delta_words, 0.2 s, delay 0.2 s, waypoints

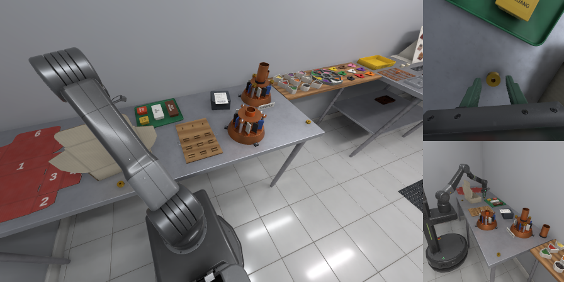R -510 604 614, 0 100 0, 80 0 -60, 44. Base. Head -26 49. Camera 636, 0 76 65, 100 0 0

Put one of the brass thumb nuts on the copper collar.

R right 1 down 14 tipaway 0
